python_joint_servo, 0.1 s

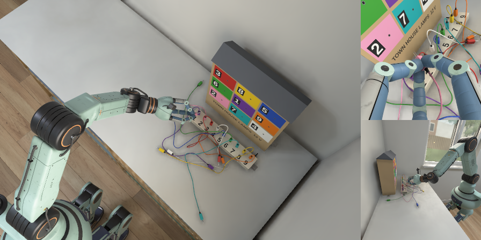R joints 0 25 107 -102 51 -81, 579 -188 141, 51 -76 -40, -71 -11 -69, 1, tips 0 -5 143, 10 3 145, -11 2 146. Torso joints 166. Base. Camera 143 -432 1284, 31 21 -92, 58 -81 1
arm.servo_j([-0.006, 0.429, 1.867, -1.775, 0.896, -1.419])
arm.gripper.move(0.001)
arm.move_thumb(0.000, -0.005, 0.143)
arm.move_index(0.010, 0.003, 0.145)
arm.move_middle(-0.011, 0.002, 0.146)
torso.move(0.166)
base.move(0.000, 0.000, 0.000)

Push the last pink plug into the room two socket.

arm.servo_j([0.089, 0.437, 1.874, -2.053, 0.759, -1.478])
arm.gripper.move(0.003)
arm.move_thumb(0.000, 0.000, 0.140)
arm.move_index(-0.014, -0.003, 0.130)
arm.move_middle(0.013, -0.004, 0.131)
